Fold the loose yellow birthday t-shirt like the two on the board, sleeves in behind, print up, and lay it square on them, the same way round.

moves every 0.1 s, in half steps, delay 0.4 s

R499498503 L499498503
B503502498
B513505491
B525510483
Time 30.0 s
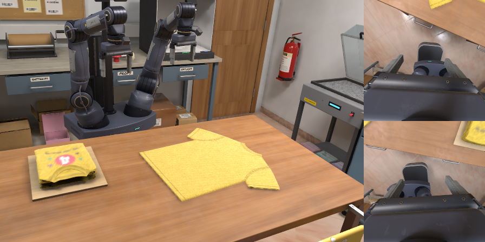C525 R439602579500600500424500435110e386570631 L506598630500600500424500435110e481573697

B537515475
L504502498 B546519469
R502500499 B553521464
B556522461
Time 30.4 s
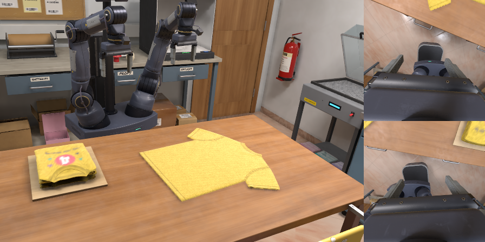C525 R439602578500600500423500436110e387570630 L508598627500600500423500436110e483573695

B559523460
B555522462
B549520466
B542517471
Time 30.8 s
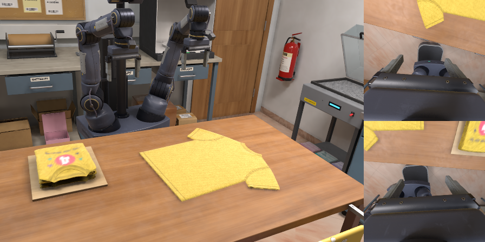C525 R449602565500600500417500444110e400570623 L522598607500600500417500444110e501573679

B531513479
B519508487
hold
hold
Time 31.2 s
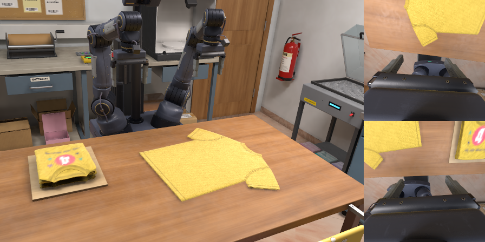C525 R457602549500600500411500454110e415570612 L534598584500600500412500453110e522573656

hold
hold
hold
hold
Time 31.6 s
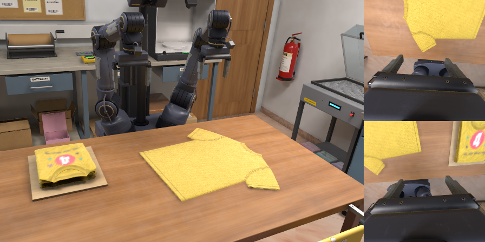C525 R459602545500600500410500456110e420570608 L537598577500600500410500456110e529573648

hold
R499498503
R499490503e502490499 L499490503e499490498
R499474503e502476499 L499474503e499476498
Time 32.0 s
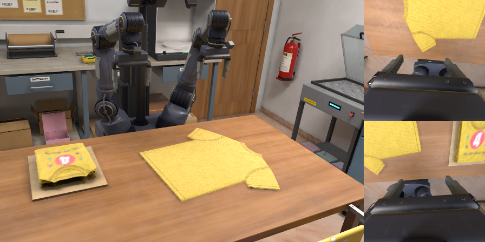C525 R459602545500600500410500456110e421570608 L537598577500600500410500456110e529573647

R499460503e502462499 L499460503e501464497
R499452503e506460498 L498450501e500460494
R500448500e507458497 L500448500e489458494
R500450500e505458496 L499450503e488456498
R499456503e500458500 L499456503e500456500
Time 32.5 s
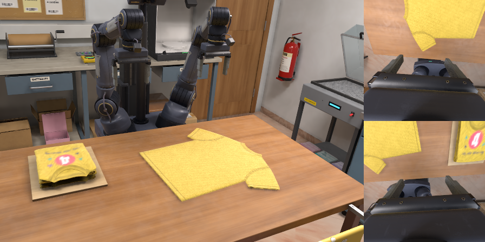C525 R458598545500600500410500456110e421567608 L537595577500600500410500456110e529570647

R500456504e500456500 L499456503e502458499
R499456503e500458500 L501456502e500458500
R499458503e500458500 L499456503e502458499
R499456503e502458499 L499454503e500456500
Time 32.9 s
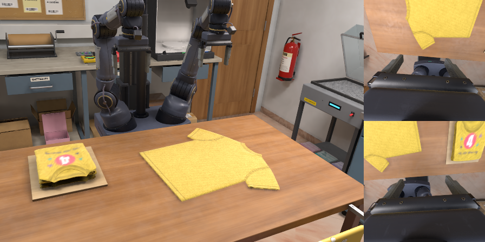C525 R459587544500600500410500456110e422558607 L537584577500600500410500456110e528561646

R499456503e502458499 L499458503e502458499
R498462501e498458501 L499464503e509460501
R499478503e494466502 L501478502e509468505
hold
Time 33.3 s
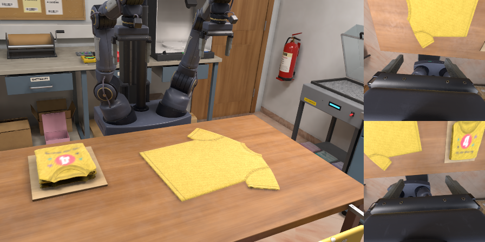C525 R459578545500600500410500456110e421549607 L537575577500600500410500456110e528551646

hold
hold
hold
R500510500497500499500 L497510503499498498500
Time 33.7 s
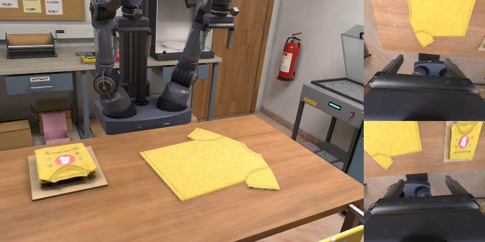C525 R459572545500600500410500456110e421540608 L537568577500600500410500456110e529543647

R504522498497500497493 L496524506497494499493
R506534498495498498500 L494534507497492497500
R509540496492498497488 L494540507496492495488
R510548494491498495500 L494550507496490495500
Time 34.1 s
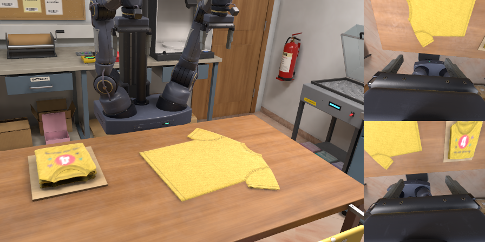C525 R459572544500600500410500456110e420540608 L537569577500600500410500456110e529543647

R510554494491498495494 L495558509494488496494
R512562493491498495500 L493564509494486496500
R514564492489498494492 L493566509493486494492
R514570492488498492500 L491574510493484494500
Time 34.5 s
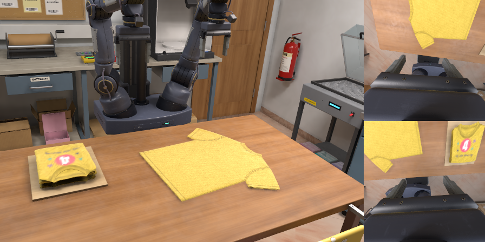C525 R460580543502600496410500456098e417540609 L536577578503600498413501451098e530542652

R513572490486498493493 L491576510493484494493
R515576489486498493500 L491580510493484494500
R517578489486498493492e505498502 L491582510493484494492
R518580491488498492500 L492584512493482492500
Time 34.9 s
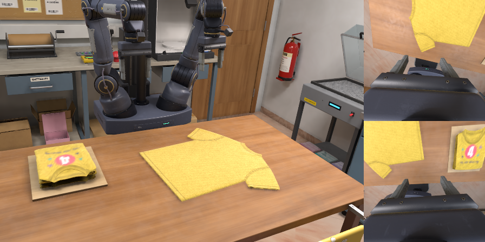C525 R463594541506599489411500454084e412540609 L535591579507600494418502442084e531542660

R516582491486498493493 L492584512493482492493
R515580489486498493500 L490582513493484494500
R515578489486498493493 L489582511493484494493
R515576489486498493500 L491580510493484494500
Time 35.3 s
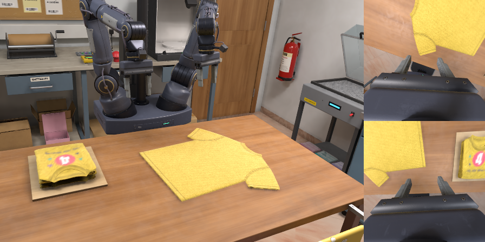C525 R467611538511597480412501453069e410540609 L533609581513599491427503432069e532542663

R515572489489498494493 L493574509493484494493
R513568490489498494500 L492572512493484494500
R513568490489498494495 L492572512493486494495
R511562491489498494500 L493566509493486494500
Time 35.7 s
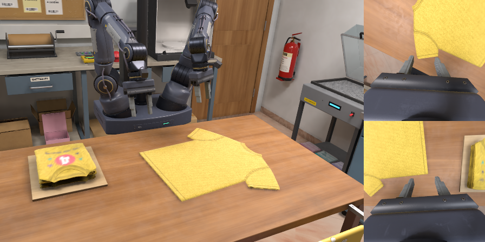C525 R470629536517594471413500451055e416540609 L531628583519597488436503423055e532541662

R512558493491498493496 L495560509493488494496
R510550494491498495500 L495552509494490496500
R507544495492498497497 L492546507497490497497
R506536498494498496500 L494538507497490497500
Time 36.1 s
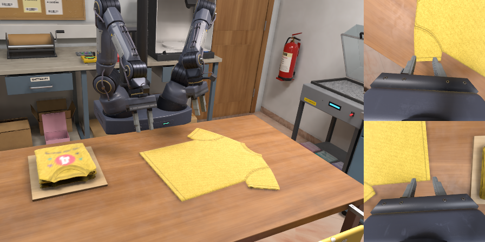C525 R474644534521591464413500450043e426540605 L530644585525596486445502416043e529541656

R506526498497500497500 L495528504497494497500
R502514499497500499500 L497514503
R501504502
L501498502
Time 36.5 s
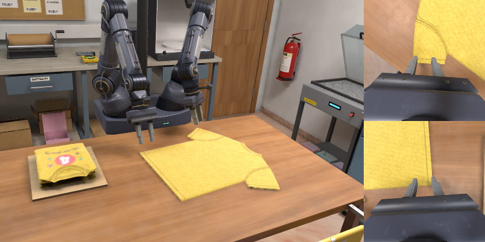C525 R476655532524588459414500449036e434543599 L529655586529594485452501412036e524542647

hold
hold
hold
hold
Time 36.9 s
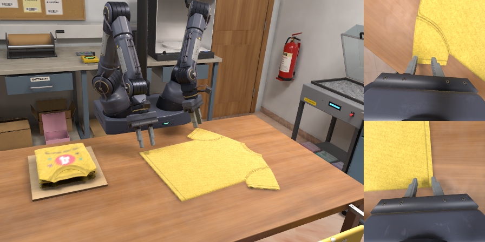C525 R476658532525587457414500449036e437544596 L528658586530594484454500411036e521542644

R499496503 L499498503
hold
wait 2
R501506502 L498506501
R502514504 L499512503
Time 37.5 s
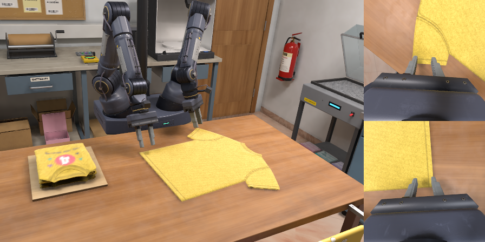C525 R476657532525587457414500449036e437544596 L529658586530594484454500411036e522542644

R503520507 L499518503
R501520508 L499522503
R501520508499500498500 L499520503
R502516506 L498516501
hold
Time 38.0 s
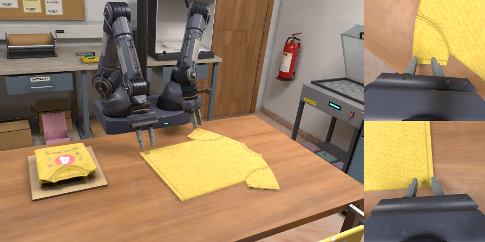C525 R477659532525587457414500449036e438544596 L528659586530594484454500411036e521542643

L499502503
R499498503
hold
hold
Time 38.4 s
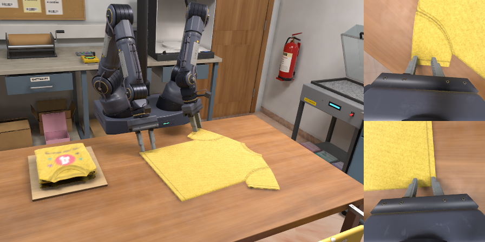C525 R477663533526586457414500449036e441546593 L528664586530594484454500411036e519543638

R501500502 L500500500
R500502500 L500502500
R500502500 L501504502
R500502500 L501504502
R502502499 L501504502
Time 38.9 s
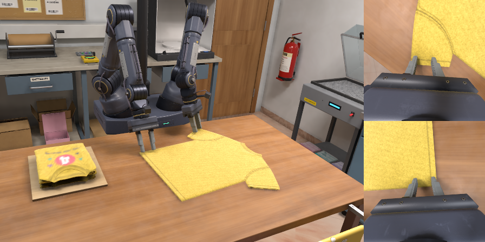C525 R477664533526586457414500449036e441546593 L528664586530594484454500411036e518543638

R502502499 L502502499
R500502500 L503504501
R500504500
L501502502
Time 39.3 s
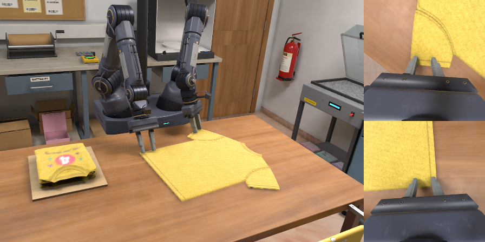C525 R477664533526586457414500449036e441546592 L529665586530594484454500411036e518544637

hold
hold
hold
hold
hold
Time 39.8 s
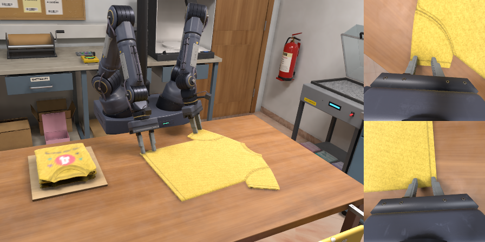C525 R478665532526586457414501449036e442547592 L529665586530594484454500411036e518544636

R499502503500500500495 L501502502500500500495
R501504502
R501504502500500500490 L501502502500500500490
R502502504 L501504502500500500490
R502504504501500502497 L501504502499500498490
R502504504 L499502503499500498497
R502504504500500500496 L499504503500500500493
R502504506
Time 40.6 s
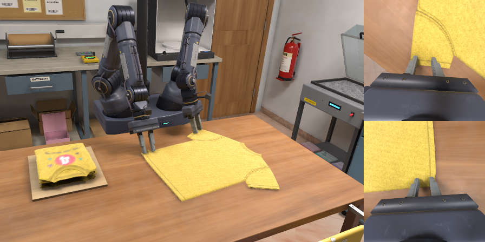C525 R478665532526586456414500449026e442547592 L529665586530594484454500411035e518544637

R502504506501500502495 L501504502500500500497
R502504506
R502504506502500499496 L499502503500500500495
hold
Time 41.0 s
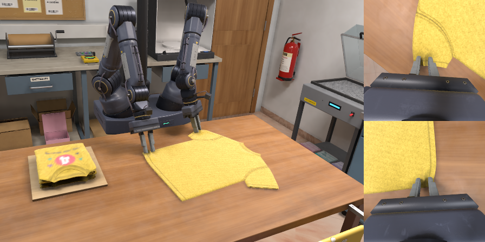C525 R478665532526586456414500449020e443547592 L529665586531594484454500411019e518544636

R502504504500500500497 L500504500500500500497
R502504506
R502504506501500502497 L501504502500498500497
R502504506
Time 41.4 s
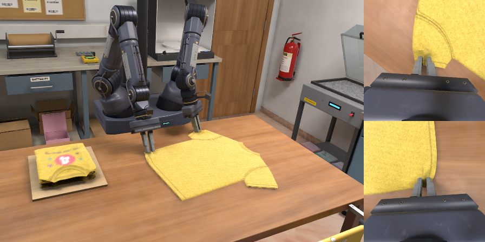C525 R479665533526586456414500449011e444547593 L529665586531594484454500411011e518544637

R502504504 L499502503500500500500
R502504504
R502504506 L501504502
R502504504502498499490 L501504502500500500490
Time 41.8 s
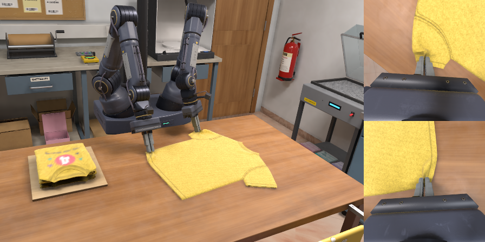C525 R480665533526586456414500449004e445547594 L529665586531594484454500411004e518544636

hold
hold
hold
hold
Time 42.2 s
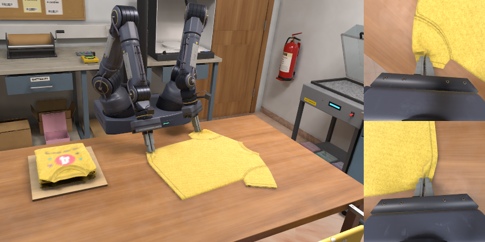C525 R480665533525586456414500449004e445547594 L529665586531594484454500411004e518544636

R500502504 L500500504501500502500
R500500504 L500496504
R498496505501500502500 L498492505503500501500
R497492508503500501500 L496488506
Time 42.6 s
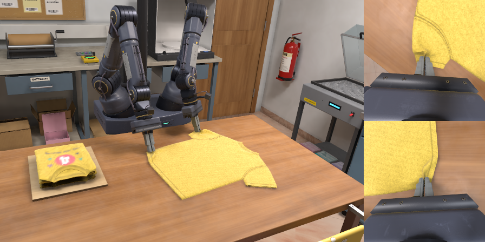C525 R480665534526586457414500449003e444547593 L529665586531594484454500411003e518544636

R497488508 L497486508503500501500
R496488510503500501500 L496484510503500501500
R496488510 L496482510503500503500
R494488511501502502500 L495484513503500503500
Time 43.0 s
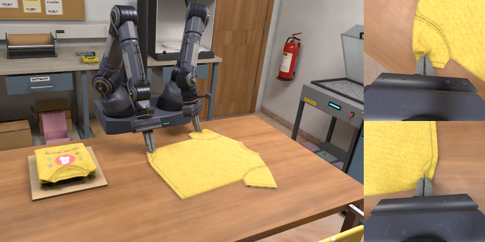C525 R480664534526587457414500449003e444547594 L529664586530594485454501411003e519544638

R493490514503500501500 L493486514503500503500
R493492516503500503500 L493486516505500502500
R492492518503500503500 L492486516505500502500
R491492521503500503500 L491488521505500502500
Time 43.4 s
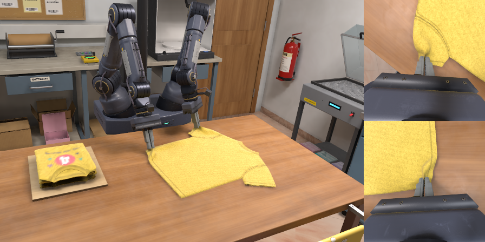C525 R479662536525588459414500449003e442545596 L528661588528595487454502411003e521543641

R488492522 L490488523505500502500
R486494525503500501500 L488488524506500504500
R488494529503500503500 L487488527506500504500
R488494529503500503500 L485490528505500502500
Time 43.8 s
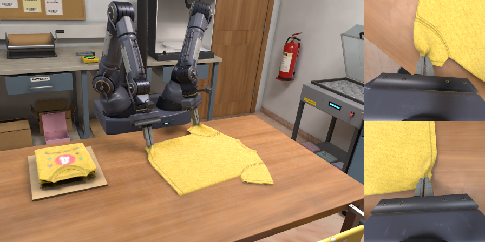C525 R478660539524589461414500449003e440544599 L526658591527596490454504411003e523542645

R485494532503500503500 L485490532505500502500
R483496533503500503500 L485490532505500502500
R483496533503500503500 L486492529505500502500
R484496530503500501500 L486494529505500502500
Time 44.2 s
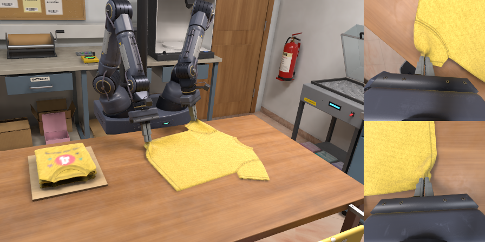C525 R476659544522590463414500449003e438542603 L524655596524597494454506412003e525541650

R486498529503500501500 L487496531505500502500
R486498529503502501500 L486496529503498503500
R485498528503502501500 L487496527503498503500
R489498526503500501500 L488496524503500503500
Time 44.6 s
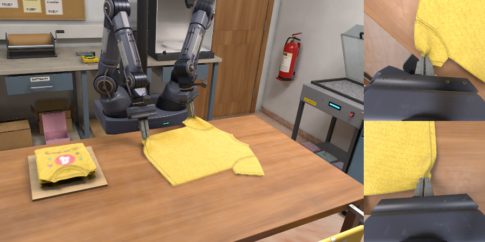C525 R472658551521591465414500449003e435541608 L521654603523597498454509412003e527541655

R489500522 L490498519
R492498516501500502500 L492500516503500501500
hold
hold
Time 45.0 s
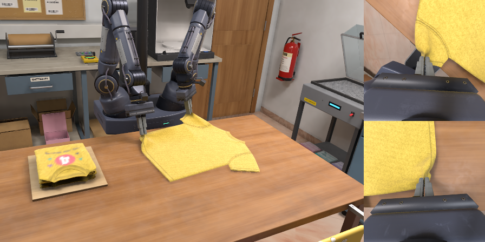C525 R469658557520592467414500449003e432540612 L518653608521598501454510412003e528541659

R498500501
hold
hold
hold
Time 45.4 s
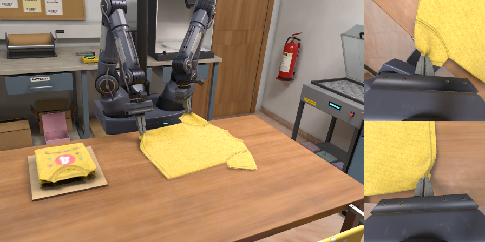C525 R468658559519593467414500449003e430539615 L517653611520598502454511412003e529541660

hold
R500496500503500501500 L500492500
R502494499505500502500 L501486497503500501500
R502494499506500504500 L504482494505500502500
R501494497506500504500 L505480491505500502500
R503492497509500505500 L505478491506500504500
R503490497511500506500 L506478489506500504500
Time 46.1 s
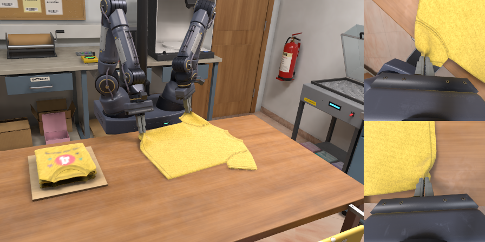C525 R468657559519593469414500449003e430539615 L517652611520598502454511412003e529541661

R502492495511500506500 L509478485506500504500
R502492495509500507500 L509476485508500503500
R502492495509500507500 L510476483508500503500
R504492494511500506500 L511476480508500503500
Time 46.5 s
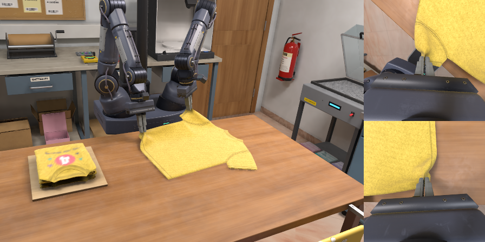C525 R469656558515595474414500449003e429540613 L519648609517598506453514413003e530541662

R503492492514500507500 L512478478508500503500
R503492492514500507500 L514478475508500503500
R505492491514500507500 L517478473509500505500
R505494491515500509500 L516480472509500505500
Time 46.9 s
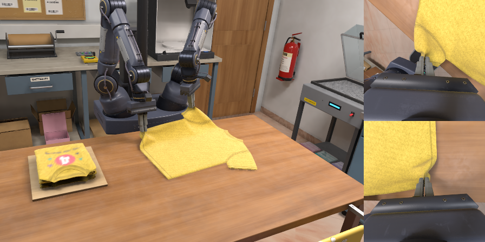C525 R470655557510598482414500449003e430540610 L521643605514598512453517413003e530541660

R505494491515500509500 L518484471509500505500
R505494491515500509500 L518486469509500505500
R507496491515500509500 L519490468509500505500
R506498489515500509500 L521492466510500504500
